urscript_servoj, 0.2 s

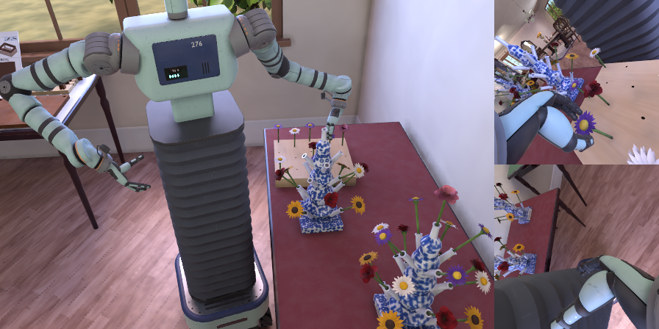R joints -28 75 -30 129 -95 39 -133, 121 -202 1001, -33 92 -22, 54 -1 -84, 81, tips 13 -10 103, 18 89 104, 3 90 105. L joints -39 24 52 67 116 -105 -87, -61 556 863, 0 0 -100, -79 61 0, 36, tips 13 -15 104, 20 -63 105, 5 -63 105. Torso joints 441. Base. Camera 1205 -102 1781, -78 18 -60, 27 96 -6
servoj([-0.4880, 1.3048, -0.5198, 2.2583, -1.6620, 0.6752, -2.3272]) # right
rq_move(0) # right
set_thumb([0.013, -0.010, 0.103]) # right
set_index([0.018, 0.089, 0.104]) # right
set_middle([0.003, 0.090, 0.105]) # right
servoj([-0.6836, 0.4196, 0.9086, 1.1663, 2.0225, -1.8334, -1.5108]) # left
rq_move(143) # left
set_thumb([0.013, -0.015, 0.104]) # left
set_index([0.020, -0.063, 0.105]) # left
set_middle([0.005, -0.063, 0.105]) # left
set_torso([0.441])
set_base([0.000, 0.000, 0.0000])

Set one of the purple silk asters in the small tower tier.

servoj([-0.7242, 0.4214, 0.9065, 1.2348, 2.0639, -1.8500, -1.4578]) # left
rq_move(189) # left
set_thumb([0.014, -0.029, 0.102]) # left
set_index([0.019, -0.056, 0.104]) # left
set_middle([0.005, -0.056, 0.103]) # left
set_base([0.000, 0.000, 0.0003])
